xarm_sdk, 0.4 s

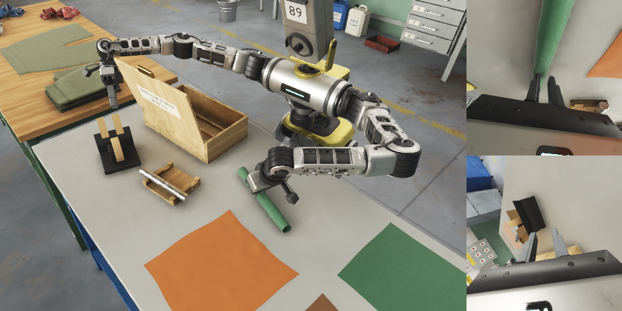R 515 -506 112, 40 58 -71, -40 -59 -70, 29. L 445 117 43, -15 -40 -91, 93 -36 0, 16. Base. Camera 1009 524 780, -56 -51 -66, -67 74 0
right.set_servo_cartesian([514.8, -505.8, 112.1, -135.2, -0.2, -34.4])
right.set_gripper_position(225)
left.set_servo_cartesian([445.0, 117.3, 42.7, 180.0, 25.0, 69.2])
left.set_gripper_position(121)
base.move(0.0, 0.0, 0.0)

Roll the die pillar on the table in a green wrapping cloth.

right.set_servo_cartesian([515.2, -505.7, 111.9, -135.2, -0.2, -34.4])
left.set_servo_cartesian([458.2, 112.5, 38.4, 180.0, 24.9, 69.3])
base.move(0.0, -0.1, 0.0)
